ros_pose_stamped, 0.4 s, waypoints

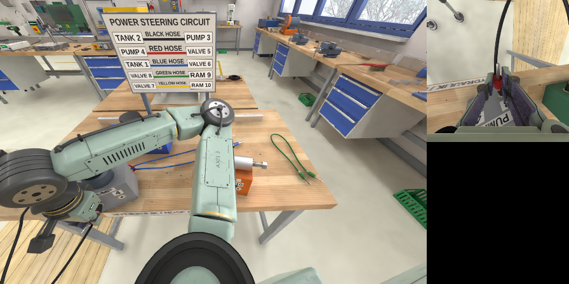R 459 271 64, 10 21 -97, 29 93 23, 14. Base. Head -16 44. Camera 235 -22 500, 69 -20 -69, -28 -96 0
pose: {position: {x: 0.4591, y: 0.2706, z: 0.0636}, orientation: {x: 0.150, y: 0.982, z: 0.113, w: 0.036}}
gripper: {position: 0.0141}
base: {forward: 0.0000, left: 0.0000, turn_left: 0.000}
head: {pan: -0.281, tilt: 0.768}

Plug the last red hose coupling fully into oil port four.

pose: {position: {x: 0.4639, y: 0.2931, z: 0.0794}, orientation: {x: 0.154, y: 0.983, z: 0.098, w: 0.035}}
gripper: {position: 0.0000}
base: {forward: -0.0001, left: -0.0005, turn_left: -0.001}
